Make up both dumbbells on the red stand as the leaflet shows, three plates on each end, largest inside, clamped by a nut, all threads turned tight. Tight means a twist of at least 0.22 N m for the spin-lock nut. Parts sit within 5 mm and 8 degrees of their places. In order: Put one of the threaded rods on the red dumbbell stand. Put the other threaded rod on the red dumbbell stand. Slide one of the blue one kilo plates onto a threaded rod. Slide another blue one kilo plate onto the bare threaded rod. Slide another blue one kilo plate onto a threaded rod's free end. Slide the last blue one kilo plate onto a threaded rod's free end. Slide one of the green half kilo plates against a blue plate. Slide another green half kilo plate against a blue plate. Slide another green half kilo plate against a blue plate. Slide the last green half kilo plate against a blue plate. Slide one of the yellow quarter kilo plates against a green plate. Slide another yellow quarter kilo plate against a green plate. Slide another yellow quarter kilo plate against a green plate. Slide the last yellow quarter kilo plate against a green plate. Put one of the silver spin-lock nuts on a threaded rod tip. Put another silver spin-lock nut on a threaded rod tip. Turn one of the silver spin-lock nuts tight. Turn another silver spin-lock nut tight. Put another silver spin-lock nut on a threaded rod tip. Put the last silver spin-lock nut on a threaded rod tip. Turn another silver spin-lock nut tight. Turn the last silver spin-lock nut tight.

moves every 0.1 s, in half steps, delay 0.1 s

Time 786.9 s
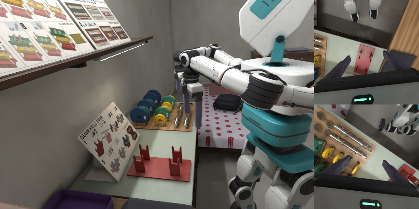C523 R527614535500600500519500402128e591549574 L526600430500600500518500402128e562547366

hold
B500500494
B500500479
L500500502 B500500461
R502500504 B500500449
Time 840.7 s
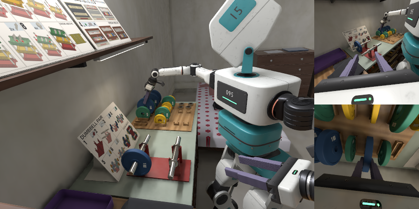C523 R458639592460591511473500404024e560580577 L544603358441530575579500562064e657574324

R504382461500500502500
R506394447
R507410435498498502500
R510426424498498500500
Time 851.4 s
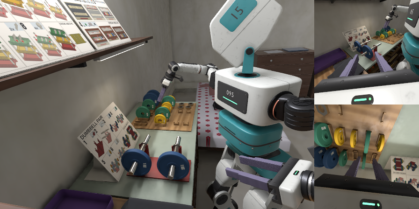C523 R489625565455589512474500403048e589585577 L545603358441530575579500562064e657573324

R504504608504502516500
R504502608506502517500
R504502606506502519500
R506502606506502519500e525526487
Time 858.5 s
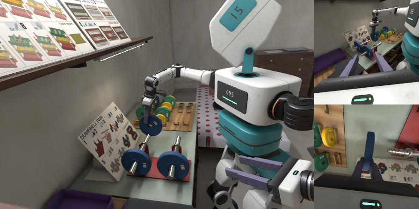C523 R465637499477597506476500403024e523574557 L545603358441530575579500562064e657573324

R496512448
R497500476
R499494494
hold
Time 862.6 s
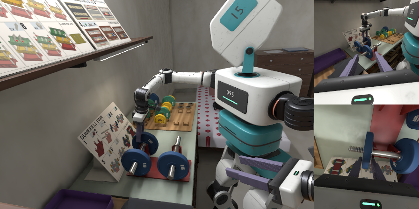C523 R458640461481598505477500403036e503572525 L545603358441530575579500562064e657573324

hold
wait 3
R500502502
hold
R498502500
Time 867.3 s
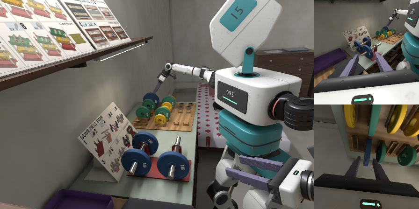C523 R478632626446583514474499404048e578589578 L545603358441530575579500562064e657574324

hold
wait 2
R498500498
hold
R500498498
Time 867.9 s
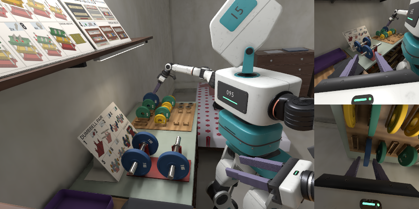C523 R478633626446583515473500404048e578589578 L545603358441530575579500562064e657574324

hold
hold
hold
R488512503
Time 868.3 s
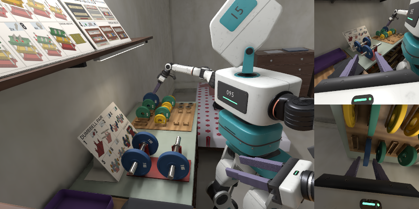C523 R478633626446583515473500404048e578589578 L545603358441530575579500562064e657574324

R475526509500500502500
R467542510
R465550510
R473540507
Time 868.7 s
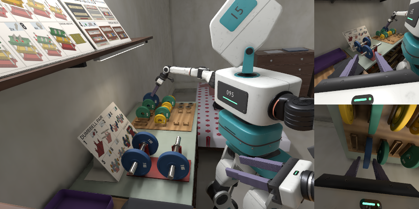C523 R472640628445582515473499404048e574588578 L545603358441530575579500562064e657574324

R484524504
R494510503
hold
hold
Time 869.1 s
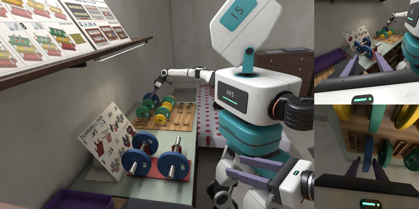C523 R469644629445582515473499404048e569587578 L545603358441530575579500562064e657574324

R500500500502500500462
hold
R500502500500500500500
hold
R500500500
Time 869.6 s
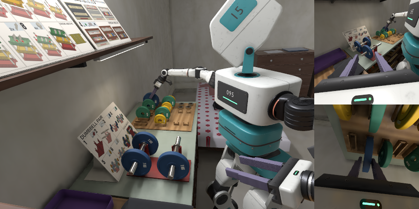C523 R469644629445582515473500404027e569587578 L545603358441530575579500562064e657574324

hold
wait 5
R500498502
hold
hold
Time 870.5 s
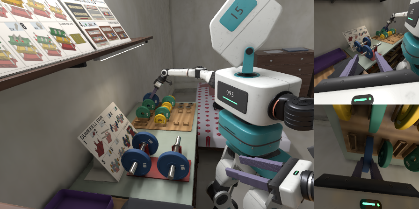C523 R469644629445582515473500404024e569587578 L545603358441530575579500562064e657574324

hold
R502478502
R502452500
R499414490
R502384478
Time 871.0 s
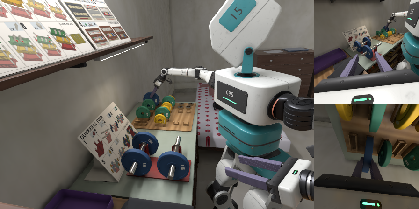C523 R469641629447583514473499404024e569586578 L544602358441530575579500562064e657574324

R506380461e514502500
R508392449e512508501
R511408434
R513426420
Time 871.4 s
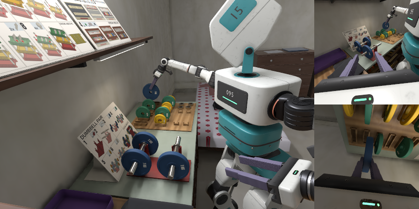C523 R471619622447583515473501404024e571586578 L545603358441530575579500562064e657574324

R518452407498498502500
R522474395
R524486389498498500500
R526490386498498498500e522512498
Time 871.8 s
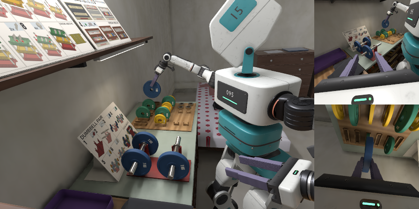C523 R475610606447583515473500404024e577588578 L545603358441530575579500562064e657574324

R526490388498498496500e512508499
R526490388497498494500e500504500
R528490388497496492500e490498501
R526490386497496492500e482492502
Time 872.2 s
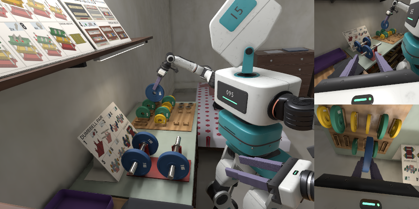C523 R481610579451586514473500404024e580589578 L545603358441530575579500562064e657574324

R528498388497498490500e472486501
R528506388497498488500e466486502
R528516390496498486500e462486502
R528524392494498485500
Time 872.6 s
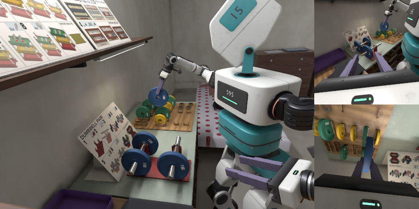C523 R487611555458590511474500403024e574586578 L545603358441530575579500562064e657574324

R530530394494500483500
R531534396496500480500
R531534396496498478500
R531534396494498479500
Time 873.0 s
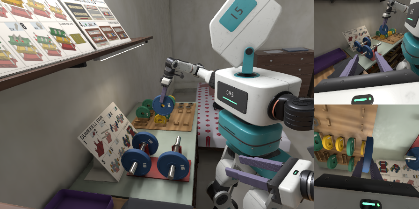C523 R494619533471595508474501403024e562581577 L545603358441530575579500562064e657574324

R531536398493498477500
R533536398493498475500
R533536398491500473500e417478459
R533534398491500473500e418480455
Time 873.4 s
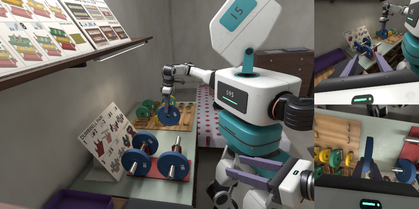C523 R500628510489599504475501403024e544576571 L545603358441530575579500562064e657574324

R531532398493498473500e415486445
R531534400493498473500e419496439
R522532407493500477500e429498438
R515528418494500483500
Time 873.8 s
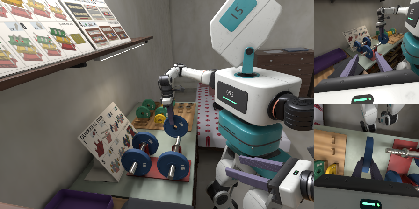C523 R507637488510599498476501403024e526574560 L545603358441530575579500562064e657574324

R508516445497500488500
R501504472
R499496490498500498500
hold
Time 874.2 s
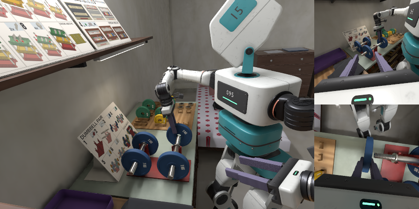C523 R509643475519598496476501403024e516574550 L545603358441530575579500562064e657574324

hold
R501492494
R500492486500498496500
R500492482498498496500
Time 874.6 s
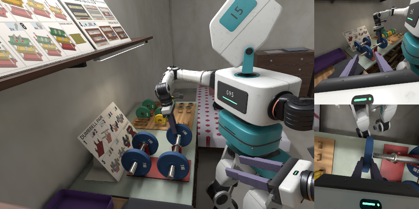C523 R509643475519598496476500403024e516574550 L545603358441530575579500562064e657574324

R498492482
R498492482
R496494482
R496494482
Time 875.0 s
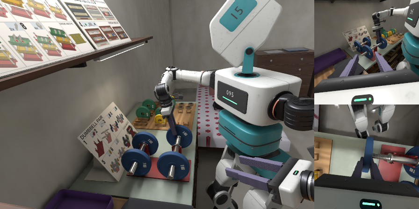C523 R508642471520598495477500403024e514574547 L545603358441530575579500562064e657574324

R496494484
hold
hold
hold
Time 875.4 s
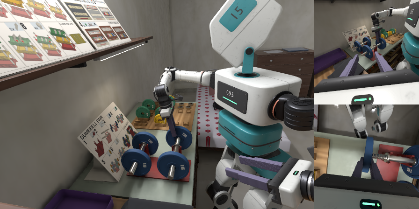C523 R508642468520598495477500403024e512574544 L545603358441530575579500562064e657574324

R498492482
R492492465
R488494451
R488494447
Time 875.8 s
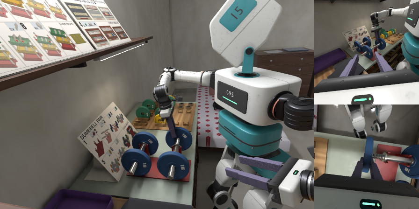C523 R507642464520598495477500403024e510574540 L545603358441530575579500562064e657574324

R488494447e476492450
R488494451e481490456
R492494463
R495498476500500500512
